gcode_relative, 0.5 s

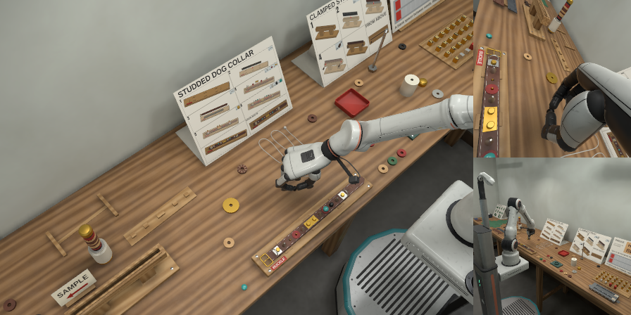R 521 333 88, 5 6 -100, 59 80 8, 0, tips 25 50 155, 26 79 157, 9 63 90, -14 60 80, -31 59 73. Base. Camera 135 929 1361, 40 -36 -85, -67 -74 0

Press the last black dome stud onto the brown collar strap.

G91 G1 X-8.3 Y7.8 Z44.6 A0.3 B0.1 C-10.2 S0.0
